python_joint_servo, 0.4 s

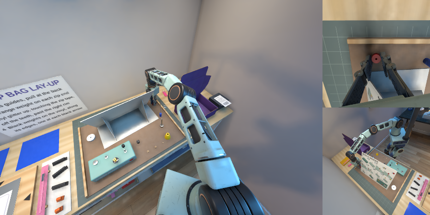R joints -26 78 36 37 -37 72 -106, 588 412 852, 0 0 -100, -45 -89 0, 25. Torso joints 392. Base. Camera -5 158 1525, 63 19 -75, 29 -96 0
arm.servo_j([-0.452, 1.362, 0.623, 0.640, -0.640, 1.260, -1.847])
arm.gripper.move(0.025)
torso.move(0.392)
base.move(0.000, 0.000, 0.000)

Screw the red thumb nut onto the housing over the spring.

arm.servo_j([-0.402, 1.200, 0.648, 0.815, -0.636, 1.237, -1.888])
arm.gripper.move(0.014)
